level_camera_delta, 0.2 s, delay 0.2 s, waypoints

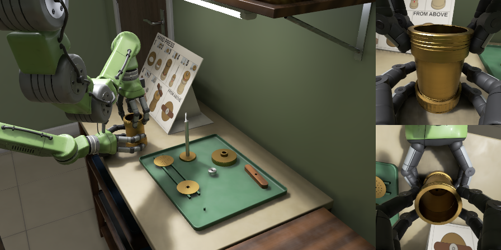R -203 583 1144, 0 100 0, -63 0 78, 54, tips 19 -35 146, 18 35 146, -18 35 146, -18 -35 146. L -206 650 1142, 76 20 62, 63 -1 -77, 65, tips 18 41 147, 18 -40 147, -18 -43 147, -18 44 147. Base. Camera 683, -2 47 88, 100 3 0

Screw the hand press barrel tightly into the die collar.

R499500500500601500486t499524493i502464488m502465488r502535488 L500500500501500501501t500500499i500500500m500514498r500487499 B500500500
